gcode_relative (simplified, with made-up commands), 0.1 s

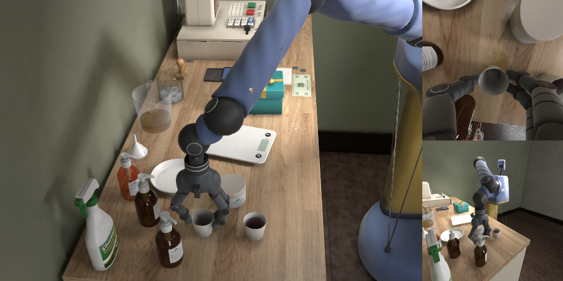R 691 -956 51, 0 0 -100, 0 100 0, 50, tips 0 -37 177, 15 36 178, -15 36 178. Camera 1553 -844 973, -79 -7 -61, -5 100 -5

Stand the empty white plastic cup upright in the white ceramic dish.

G91 G1 X0.0 Y0.0 Z0.0 A0.0 B0.0 C0.0 S35.1
